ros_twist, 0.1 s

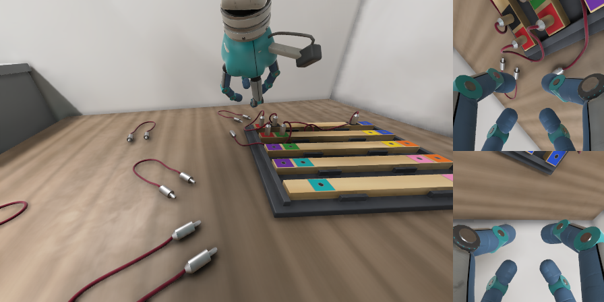R 460 -457 207, 51 -23 -83, 81 -20 55, 35, tips 0 -24 123, 24 0 123, 0 24 123, -24 0 123. L 506 -70 129, 59 -20 -78, -80 -20 -56, 35, tips 0 24 123, 24 0 123, 0 -24 123, -23 0 123. Base. Head -3 32. Camera 167 -5 200, 85 -4 -52, -5 -100 0

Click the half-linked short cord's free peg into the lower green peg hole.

right_twist: {linear: {x: 0.000, y: 0.000, z: 0.000}, angular: {x: 0.00, y: 0.00, z: 0.00}}
right_gripper: {position: 0.034}
right_thumb: {thumb_x: 0.000, thumb_y: 0.000, thumb_z: 0.000}
right_index: {index_x: 0.000, index_y: 0.000, index_z: 0.000}
right_middle: {middle_x: 0.000, middle_y: 0.000, middle_z: 0.000}
right_ring: {ring_x: 0.000, ring_y: 0.000, ring_z: 0.000}
left_twist: {linear: {x: 0.037, y: 0.061, z: 0.006}, angular: {x: 1.27, y: -0.28, z: -1.32}}
left_gripper: {position: 0.034}
left_thumb: {thumb_x: 0.000, thumb_y: 0.000, thumb_z: 0.000}
left_index: {index_x: 0.000, index_y: 0.000, index_z: 0.000}
left_middle: {middle_x: 0.000, middle_y: 0.000, middle_z: 0.000}
left_ring: {ring_x: 0.000, ring_y: 0.000, ring_z: 0.000}
cmd_vel: {linear: {x: 0.000, y: 0.000}, angular: {z: 0.00}}
head: {pan: 0.00, tilt: 0.00}
